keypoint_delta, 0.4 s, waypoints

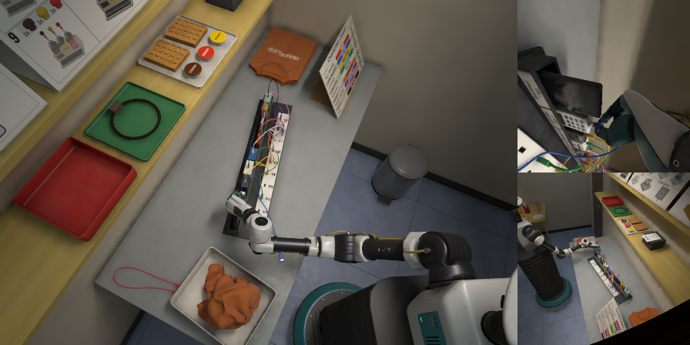R -50 1202 503, 13 56 82, -99 -1 17, 0, tips 17 36 125, 16 52 126, 6 45 63, -10 43 56, -22 42 51. Base. Camera 1352, 2 89 45, 100 -2 0

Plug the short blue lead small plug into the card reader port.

R499521492504467518504467518t501514496i502489496m500500500r500500500l500500500 B500500500
